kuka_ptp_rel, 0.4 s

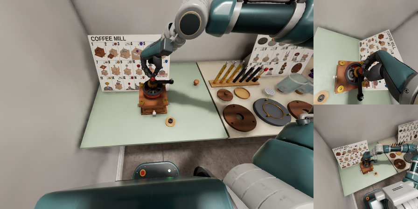R joints 122 46 -106 118 106 -51 11, 454 -12 230, 0 0 -100, 50 86 0, 2, tips 15 40 123, 24 55 124, 7 59 125, -10 40 63, -21 40 57. Torso joints 569. Base. Camera 122 -8 517, 54 -4 -84, -7 -100 0

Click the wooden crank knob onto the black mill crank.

PTP_REL {A1 0.15, A2 -0.06, A3 0.22, A4 0.01, A5 0.11, A6 -0.20, A7 0.14}
GRIP(0.0)
SET_thumb({thumb_x -0.1, thumb_y 1.2, thumb_z -0.7})
SET_index({index_x -1.0, index_y -1.8, index_z 0.1})
SET_middle({middle_x 0.0, middle_y -1.0, middle_z -0.6})
SET_ring({ring_x 0.1, ring_y 0.9, ring_z -0.9})
SET_little({little_x 0.3, little_y -0.2, little_z -1.6})
